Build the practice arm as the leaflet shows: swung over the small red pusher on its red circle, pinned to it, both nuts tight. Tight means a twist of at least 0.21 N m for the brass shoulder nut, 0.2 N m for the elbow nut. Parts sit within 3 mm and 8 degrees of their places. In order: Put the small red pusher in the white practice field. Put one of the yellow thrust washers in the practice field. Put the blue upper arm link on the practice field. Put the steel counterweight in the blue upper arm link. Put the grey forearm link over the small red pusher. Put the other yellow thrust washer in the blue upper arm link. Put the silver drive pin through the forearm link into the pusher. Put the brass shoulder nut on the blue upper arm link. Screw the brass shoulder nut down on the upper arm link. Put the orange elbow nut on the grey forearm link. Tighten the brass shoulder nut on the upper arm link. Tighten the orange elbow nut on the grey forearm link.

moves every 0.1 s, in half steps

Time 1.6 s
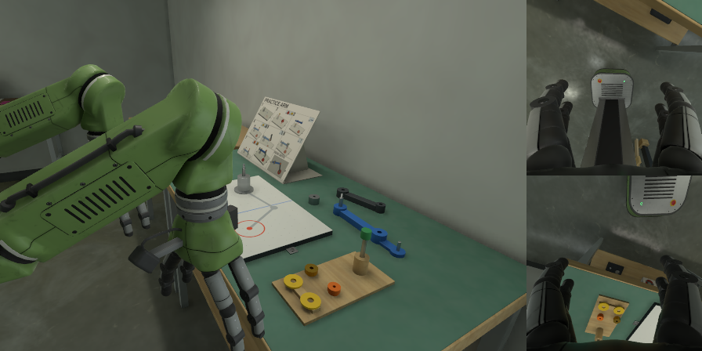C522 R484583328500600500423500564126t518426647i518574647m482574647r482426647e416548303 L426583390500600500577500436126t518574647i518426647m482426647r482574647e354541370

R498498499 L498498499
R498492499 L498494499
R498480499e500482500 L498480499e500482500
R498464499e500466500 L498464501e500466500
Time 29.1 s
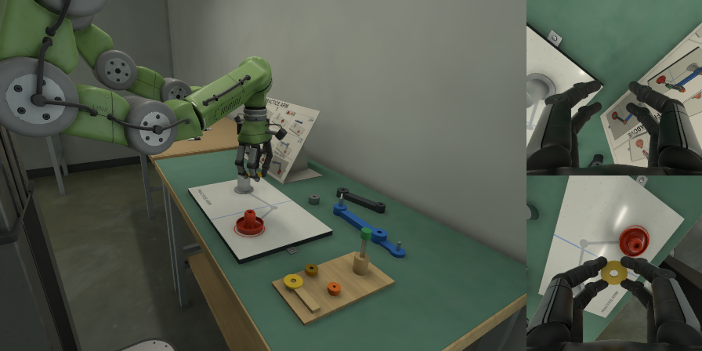C522 R496579442500600500450500413018t519483645i518517646m482516645r482483646e447533385 L495592531501600500534499594038t518527647i518473647m482473647r482527647e431533487

Rt499507498i501489496m501490497r501511496 B515505549
B519507561
B521508567
Ri501489496m501490496r501511496 B520508567
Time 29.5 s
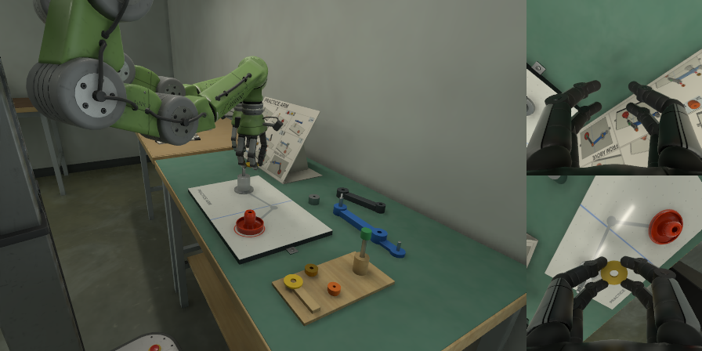C522 R493579466500600500466500406018t519483646i518517646m482517646r482483646e453533402 L476593554501600500518500598038t518527647i518473647m482473647r482527647e421533499

Ri501489496m501489496r501511496 B519507562
Ri501489496m501489496r501511496 B516506552
Ri501489496m501490496r501511496 B511505537
Ri501489496m501490496r501511496 B506503520
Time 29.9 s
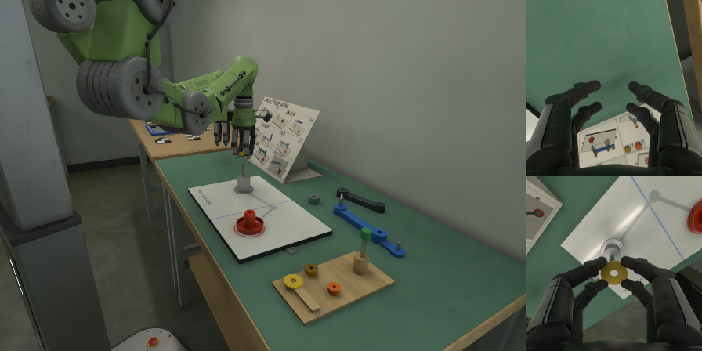C522 R485579487500600500480500402018t519483646i518517646m482517646r482483646e456533417 L456593572501600500502500600038t518527647i518473647m482473647r482527647e409534509

Ri501489496m501490496r501511496
Ri501489496m501490496r501511496
Ri501489496m501490496r501511496
Ri501489497m501490497r501511497
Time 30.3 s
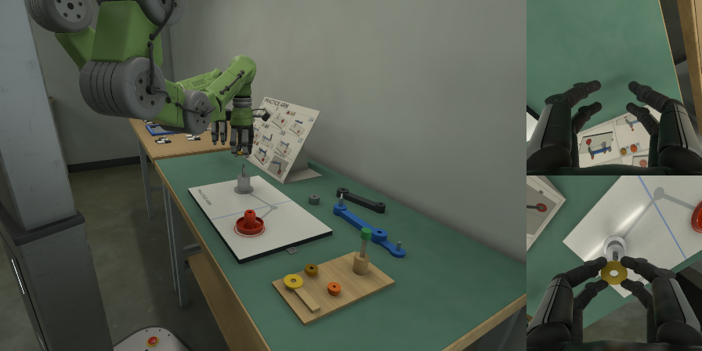C522 R485579488500600500482500402018t519483646i518517646m482517645r482483646e457533418 L454592572501600500501500600038t518527647i518473647m482473647r482527647e408534509

Ri501489497m501490497r501511497
R498500501i501490496m501490496r501511496
Ri501489496m501489497r501511496
Ri501489496m501489497r501511496
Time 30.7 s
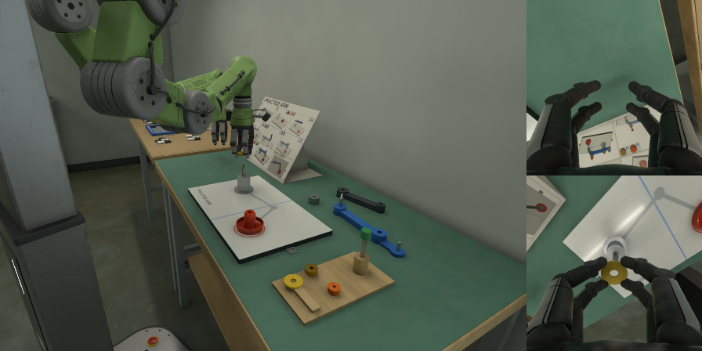C522 R485579488500600500482500402018t519483646i518517646m482517646r482483646e457533418 L454593572501600500501500600038t518527647i518473647m482473647r482527647e408533509

Ri501489496m501490497r501511496
Ri501489496m501489496r501511496
R499500498i501490496m501489496r501511496
R501508498i501490496m501489496r501511496
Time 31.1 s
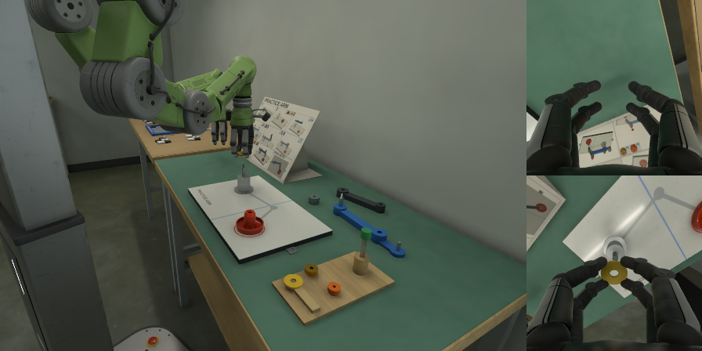C522 R485579488500600500482500402018t519483646i518517646m482517646r482483646e457534418 L454592572501600500501500600038t518527647i518473647m482473647r482527647e408533509

R501516496i501489496m501489496r501511496
R502522493i501489496m501489496r501511496
R502526493500502500500i501489496m501489496r501511496
R501520496i501489496m501489496r501511496
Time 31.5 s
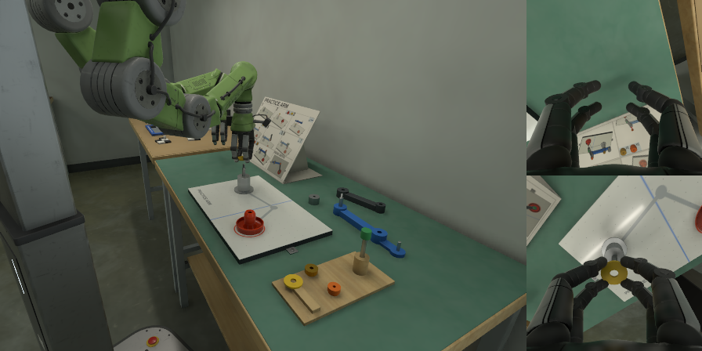C522 R485584488500600500481500402018t519483646i518517646m482517646r482483646e457536417 L454593572501600500501500600038t518527647i518473647m482473647r482527647e408533509

R501510496i501489496m501489496r501511496
R499502498502500499500i501490496m501489496r501511496
Ri501490496m501489496r501511496
R499500498i501489496m501489496r501511496
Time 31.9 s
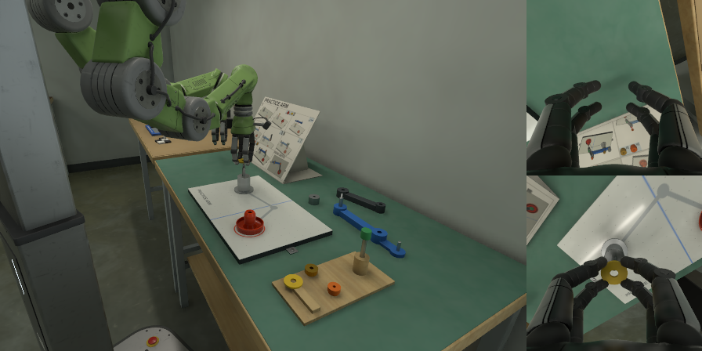C522 R485585488500600500481500402018t519483646i518517646m482517646r482483646e456537417 L454593572501600500501500600038t518527647i518473647m482473647r482527647e408533509

Ri501489496m501489496r501511496
Ri501490496m501489496r501511496
Ri501490496m501489496r501511496
Ri501490496m501489496r501511496
Ri501490496m501489496r501511496
Ri501490496m501489496r501511496
Ri501490496m501489496r501511496
R497498497i501490497m501489496r501511496
Ri501490497m501489496r501511496
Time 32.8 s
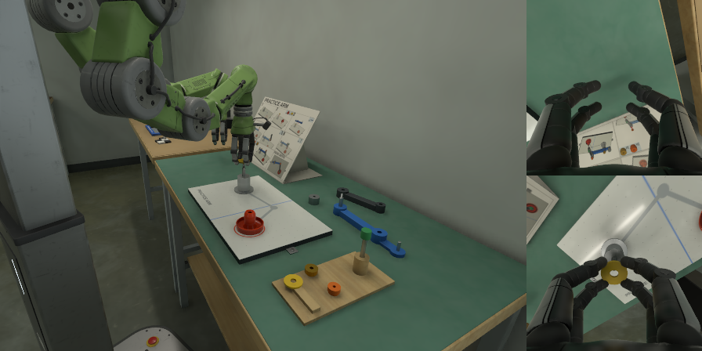C522 R485585487500600500481500402018t519483646i518517646m482517646r482483646e456537417 L454593572501600500501500600038t518527647i518473647m482473647r482527647e408533509

Ri501490497m501489496r501511496
Ri501489496m501489496r501511496
Ri501489496m501489496r501511496
Ri501489496m501489496r501511496
R499500498i501489496m501489496r501511496
R501502498i501489496m501489496r501511496
R501508498i501489496m501489496r501511496
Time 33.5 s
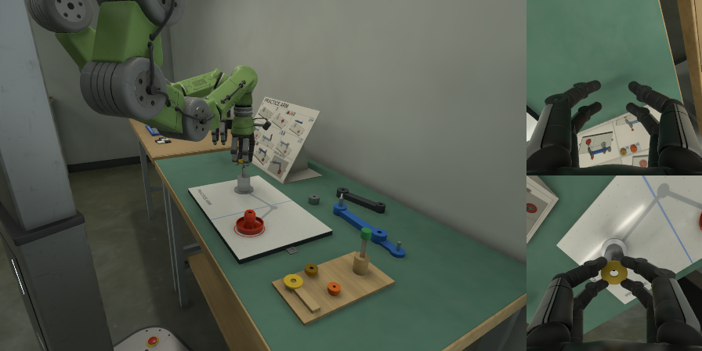C522 R486586487500600500481500402018t519483646i518517646m482517646r482483646e456537417 L454593572501600500501500600038t518527647i518473647m482473647r482527647e408533509

R501514498i501489496m501489496r501511496
R499522498i501489496m501489496r501511496
R499528498500500500500i501490496m501489495r501511496
R498532499i501490496m501489495r501511496
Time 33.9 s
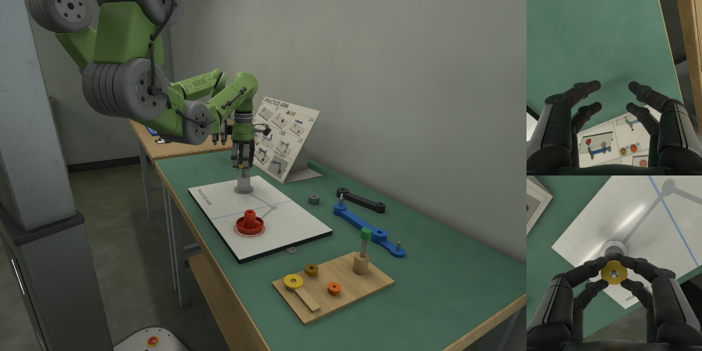C522 R486591487500600500481500402018t519483646i518517646m482516646r482483646e456539417 L454593572501600500501500600038t518527647i518473647m482473647r482527647e408533509

R499532498i501490496m501490496r501510496
R499526498t500503499i501495499m501495499r501505499
R499518498t500500499i500500501m500500501r500500501
R499508498t500499500i500501500m500501500r500499500
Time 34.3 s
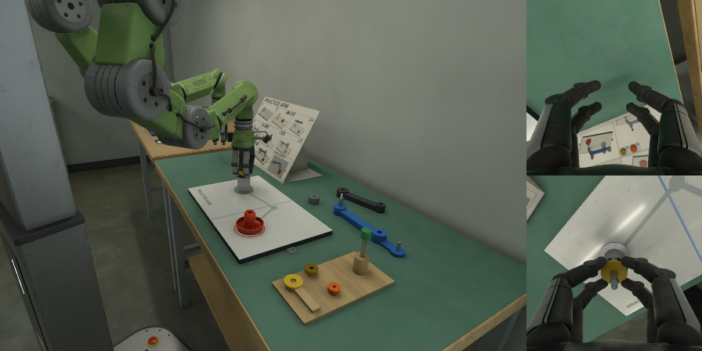C522 R486596488500600500481500402020t519482646i518518646m482518646r482482647e456541416 L454593572501600500501500600038t518527647i518473647m482473647r482527647e408533509

R499502498t500498500i500501500m500501500r500499500
Rt500498500i500502499m500502499r500498499
Rt500497500i500504500m500503500r500497499
Rt500494500i500507500m500507500r500494499
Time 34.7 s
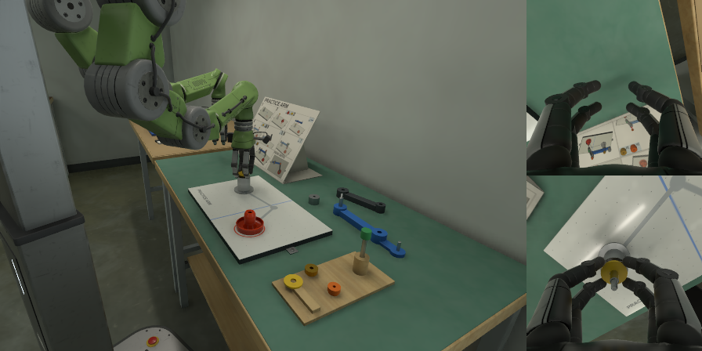C522 R486597487500600500481500402025t519479646i518520646m482520646r482479646e456542416 L454593572501600500501500600038t518527647i518473647m482473647r482527647e408533509

Ri500506501r500494501
Rt500497501r500496501
hold
hold
R499488498
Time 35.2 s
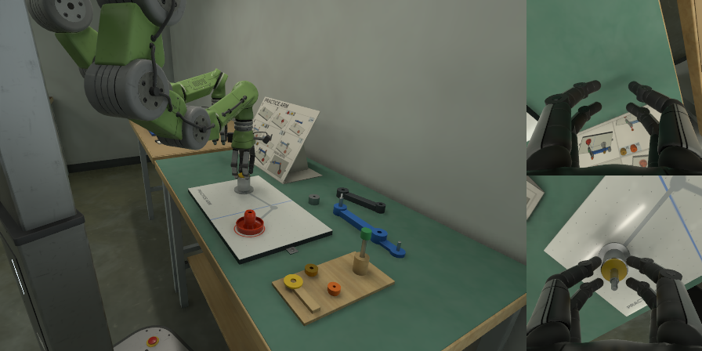C522 R486597487500600500481500402034t519475647i518525647m482526646r482475647e456542416 L454592572501600500501500600038t518527647i518473647m482473647r482527647e408533509

R499472498
R499452498
R499436498t500499500
R499440496t500498500i500502500m500501500r500498500
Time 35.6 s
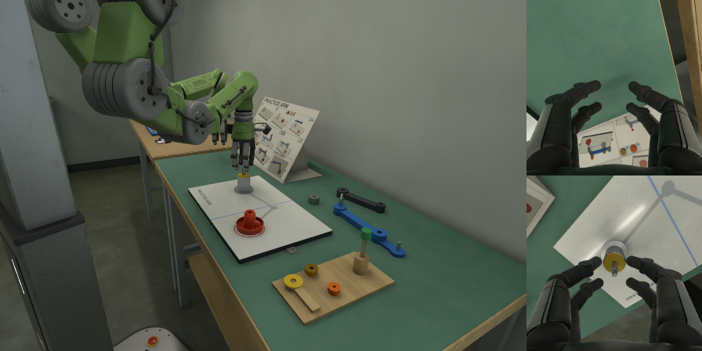C522 R486587488500600500481500402035t519475647i518525647m482526646r482475647e456538417 L454593572501600500501500600038t518527647i518473647m482473647r482527647e408533509

R499462496
R515484487498506501500
R541496474500512500500
R567500458500520500500
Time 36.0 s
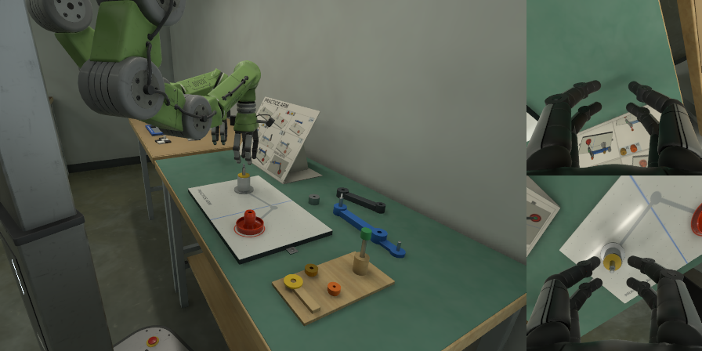C522 R490582485500600500477500403038t519473647i518527647m482527646r482473647e457536416 L454593572501600500501500600038t518527647i518473647m482473647r482527647e408533509

R588500444500526500500
R600498435500530500500
R603498432500530500500
R606498433499532498500
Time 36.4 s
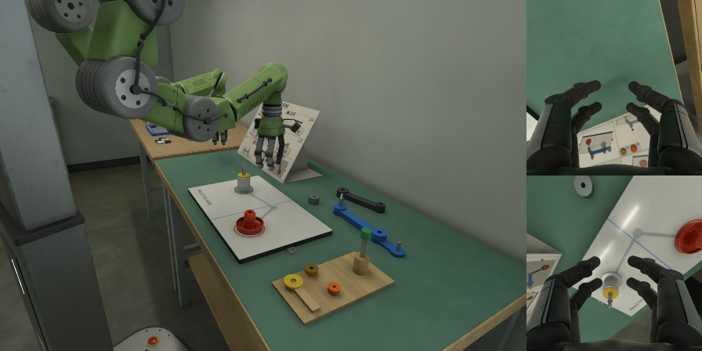C522 R510582472499600501457500410038t519473647i518527647m482527646r482473647e462536414 L454592572501600500501500600038t518527647i518473647m482473647r482527647e408533509

R606500433498532499500
R606498435498532499500
R606498435499532498500
R606498433499532498500
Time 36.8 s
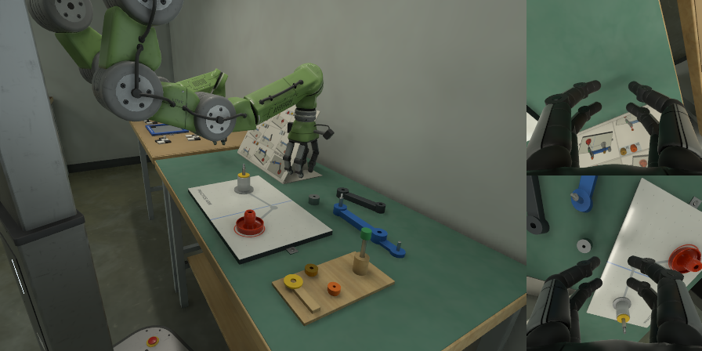C522 R533583459499600500437500422038t519473647i518527647m482527646r482473647e472535414 L454593572501600500501500600038t518527647i518473647m482473647r482527647e408533509

R606498433499530498500
R606506433499530496500
R604520434499532496500
R599540437499532498500
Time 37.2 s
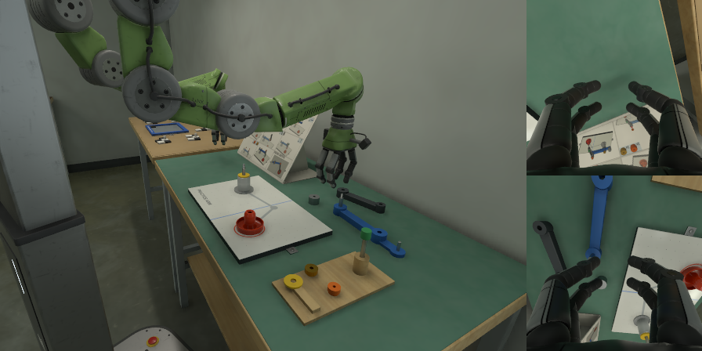C522 R556585445499600500421499439038t519473647i518527647m482527646r482473647e486533413 L454592572501600500501500600038t518527647i518473647m482473647r482527647e408534509

R594560443499528498500
R578568453499522496500
R557564465501516496500
R531546479501510496500
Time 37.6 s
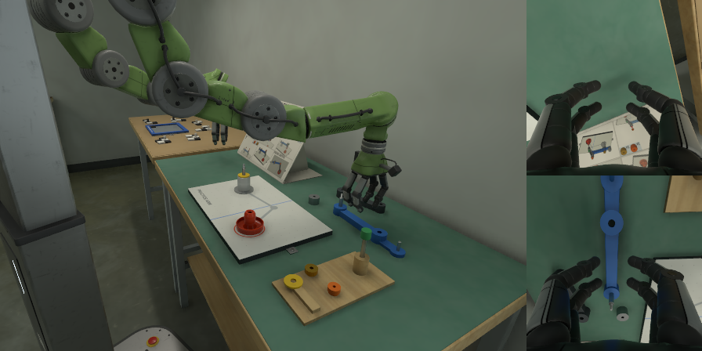C522 R573598434498600500412498453038t519473647i518527647m482527646r482473647e499533412 L455593572501600500501500600038t518527647i518473647m482473647r482527647e408534509

R510526491501506496500
R500512500
hold
hold
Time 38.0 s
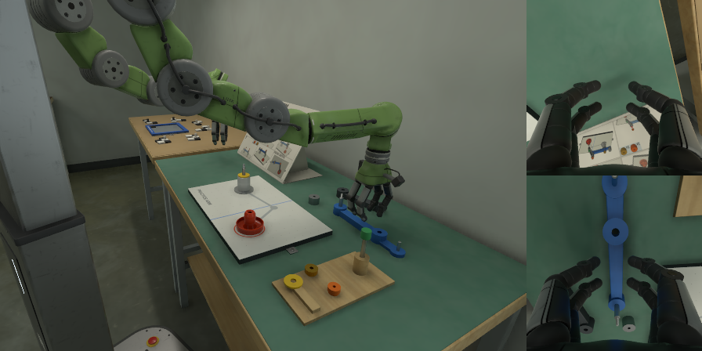C522 R575602433500600500411500455038t519473647i518527647m482527646r482473647e500534411 L454592572501600500501500600038t518527647i518473647m482473647r482527647e408534509

hold
hold
hold
hold
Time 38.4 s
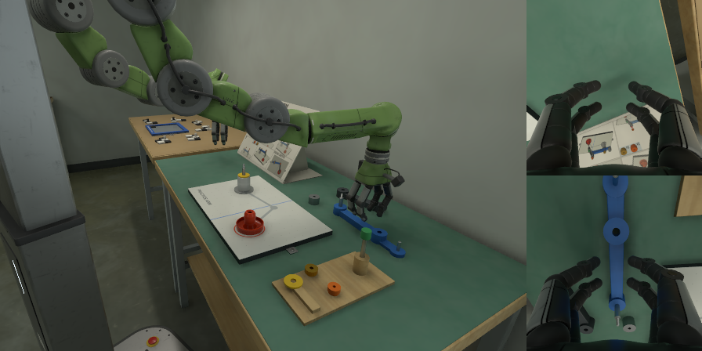C522 R575602434500600500411500455038t519473647i518527647m482527646r482473647e500534412 L454592572501600500501500600038t518527647i518473647m482473647r482527647e408534509

R496496499
R494496500
hold
hold
hold
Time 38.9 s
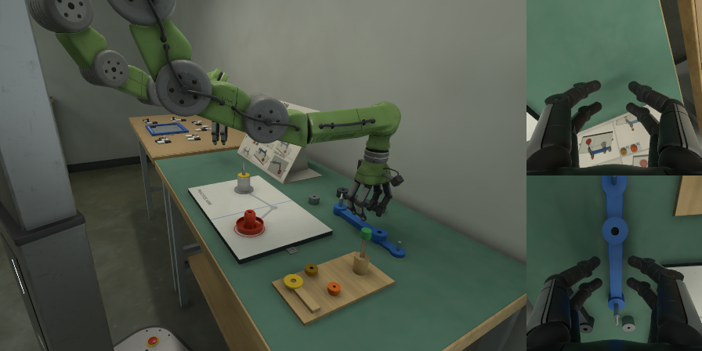C522 R574602434500600500411500455038t519473647i518527647m482527646r482473647e500534411 L454592572501600500501500600038t518527647i518473647m482473647r482527647e408534509

R497504497
R496514493
R496526493
R496534495
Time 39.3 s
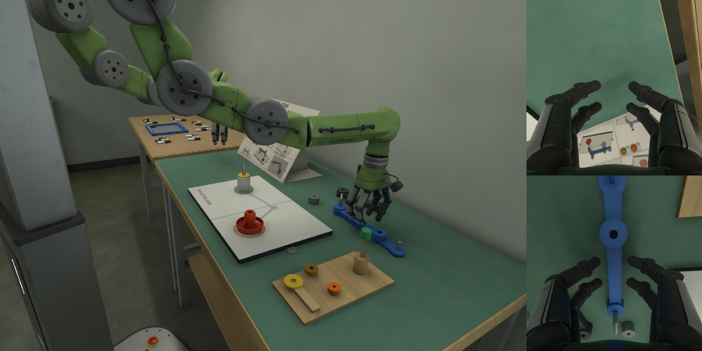C522 R574607433500600500411500455038t519473647i518527647m482527646r482473647e500535411 L454592572501600500501500600038t518527647i518473647m482473647r482527647e408534509

R497536497
R498530499t500503500i500497500m500498500r500503500
R498520499t500506500i500495500m500496500r500505500
R496510499i500495500m500496500r500505500
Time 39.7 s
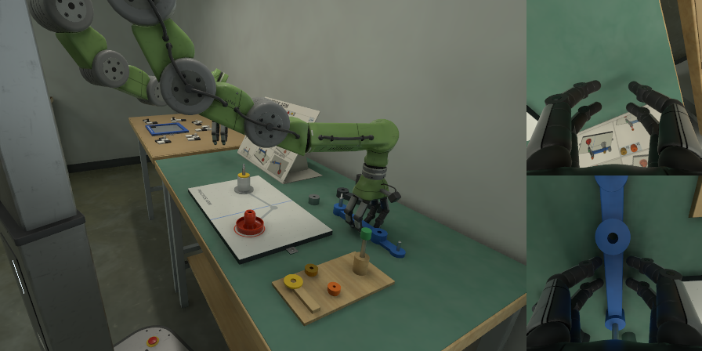C522 R574613432500600500411500455031t519477647i518524647m482525646r482476647e500536411 L454593572501600500501500600038t518527647i518473647m482473647r482527647e408534509

R498502499t500506500i500495500m500496500r500505500
Rt500506500i500495500m500496500r500505500
Rt500503500i500495500m500496500r500505500
Rt500499500i500498500m500496501r500505500
Rt500502499m500500501r500501499
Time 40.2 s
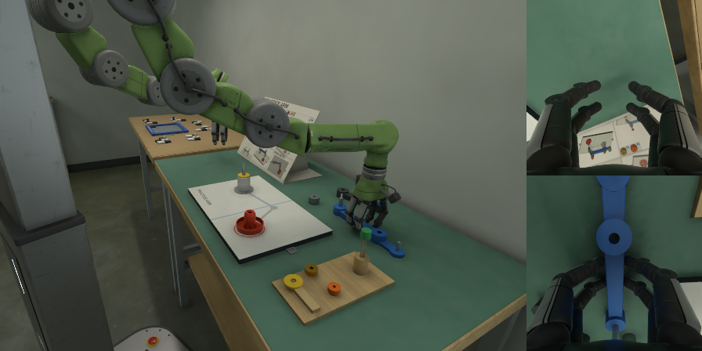C522 R574613432500600500411500455024t519480647i518521647m482520647r482481647e500537411 L454592572501600500501500600038t518527647i518473647m482473647r482527647e408534509

Rt500513495i500484494m500486495r500515494
Rt500523490i500471486m500472486r500529486
Rt500528486i500461478m500463479r500537479
R498494501
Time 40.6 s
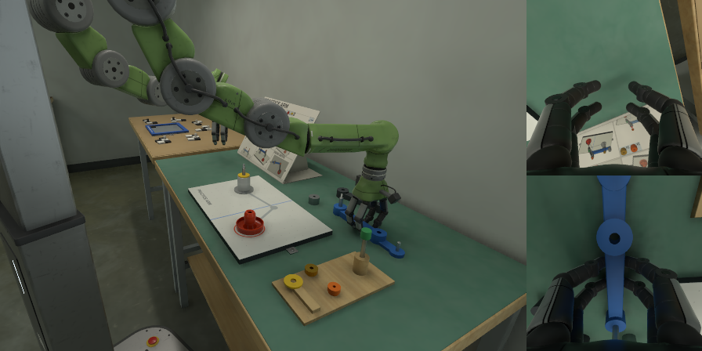C522 R574613432500600500411500455020t519484646i518519646m482519646r482483646e500537411 L454592572501600500501500600038t518527647i518473647m482473647r482527647e408534509

R496480501i500462479
R496460499498502501500r500535480
R490432503498508501500
R482412509500516500500
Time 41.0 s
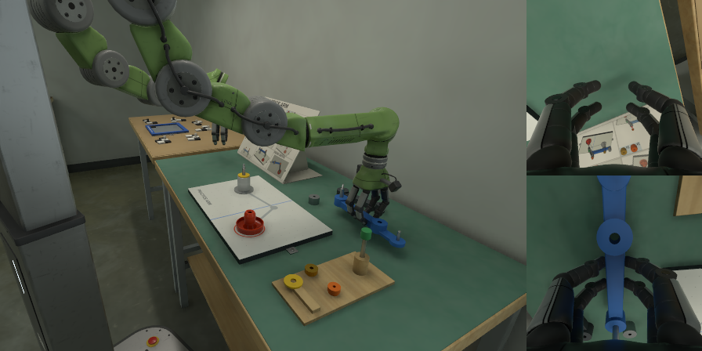C522 R573603433500600500409500459019t519484646i518519646m482519646r482483646e499536411 L455592572501600500501500600038t518527647i518473647m482473647r482527647e408534509

R460402521500536500500e472484506 Le503500503
R440404531501560502500e461486509 Le503502503
R424414542501576502500
R417432546501582502500
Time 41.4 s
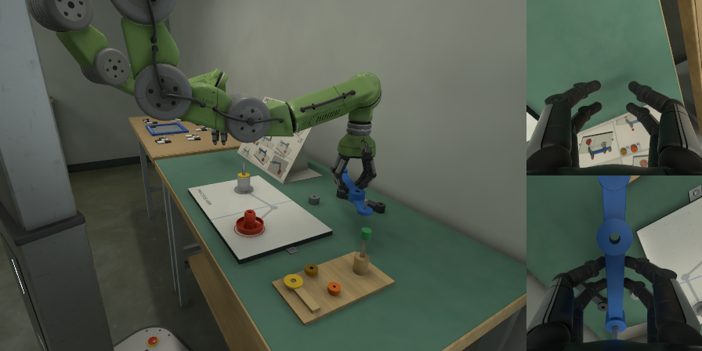C522 R560584440501600500400501503019t519484646i518519646m482519646r482483646e490534412 L454592572500600500501500600038t518527647i518473647m482473647r482527647e408534509

R415458546499584502500
R417482546499586504500
R417496546501586504500
R417500546501586502500
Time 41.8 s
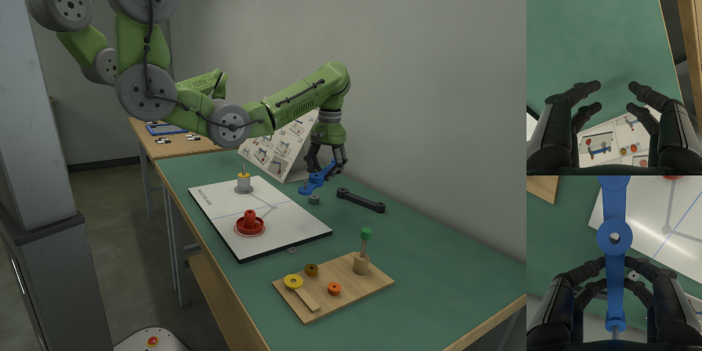C522 R543581450501600500421501561019t519484646i518519646m482519646r482483646e479538413 L454593572501600500501500600038t518527647i518473647m482473647r482527647e408534509

R415500546501586502500
R415500546501586502500e459510503 Le502500501
R415500545501586502500e460498499 Le502502501
R415500545501586502500
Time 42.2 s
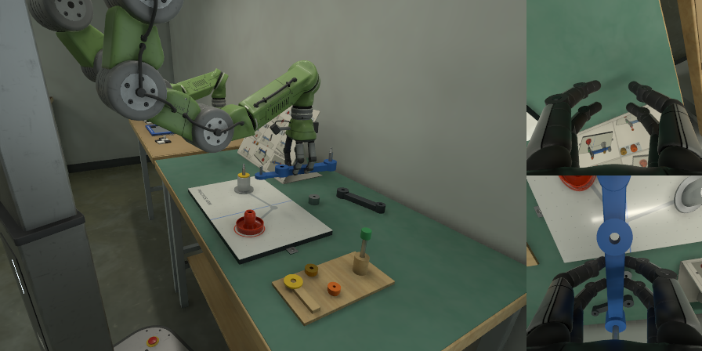C522 R526581459501600499472501596019t519484646i518519646m482519646r482483646e469541413 L454592572501600500501500600038t518527647i518473647m482473647r482527647e408535509

R417498544501586502500
R419498545501584502500
R419500545502584501500
R419500543502584501500
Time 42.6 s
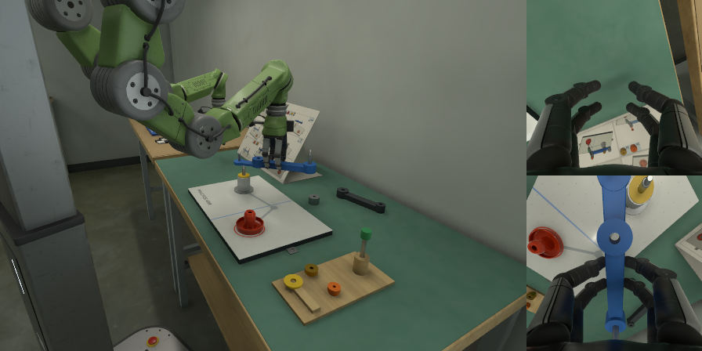C522 R509581469501600500534500594019t519484646i518519646m482519646r482483646e463545413 L454593572501600500501500600038t518527647i518473647m482473647r482527647e408535509

R422498540501580502500
R428498539501572502500
R444502528501556502500
R461506517501538502500
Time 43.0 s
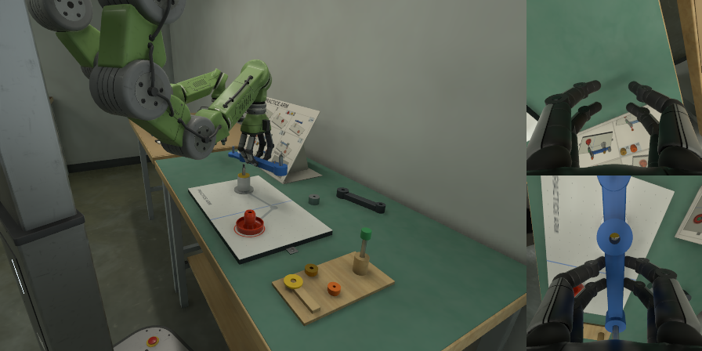C522 R495581477500600500573500568019t519484646i518519646m482519646r482483646e459546414 L454593572501600500501500600038t518527647i518473647m482473647r482527647e408535509

R482508509502520501500
R492508502502508499500
R499504498500502500500
hold
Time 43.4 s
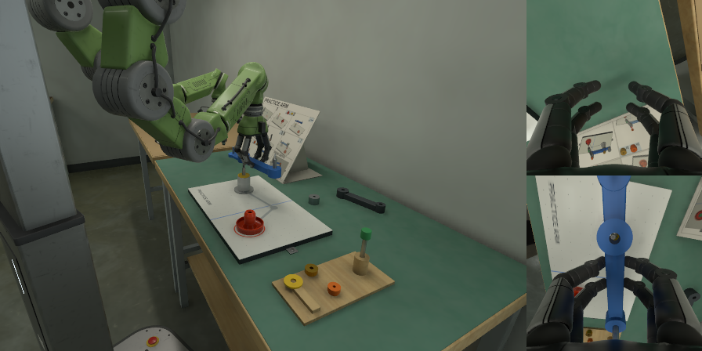C522 R494583478500600500577500563019t519484646i518519646m482519646r482483646e458548415 L454593572501600500501500600038t518527647i518473647m482473647r482527647e408535509

hold
hold
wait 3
R501498498
hold
